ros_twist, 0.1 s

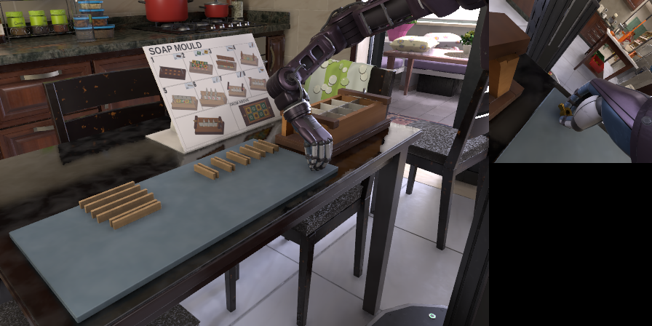R 317 -264 785, 0 0 -100, -50 87 0, 13, tips 13 25 105, 18 51 105, 3 49 106, -11 45 103, -23 47 92. Base. Camera 719 471 1166, -27 -87 -42, -96 30 -1

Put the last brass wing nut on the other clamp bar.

twist: {linear: {x: 0.002, y: -0.001, z: 0.039}, angular: {x: 0.00, y: 0.00, z: 0.00}}
gripper: {position: 0.000}
thumb: {thumb_x: 0.001, thumb_y: -0.016, thumb_z: 0.000}
index: {index_x: 0.000, index_y: 0.000, index_z: 0.000}
middle: {middle_x: 0.000, middle_y: 0.000, middle_z: 0.000}
ring: {ring_x: 0.000, ring_y: 0.000, ring_z: 0.000}
little: {little_x: 0.000, little_y: 0.000, little_z: 0.000}
cmd_vel: {linear: {x: 0.000, y: 0.000}, angular: {z: 0.00}}
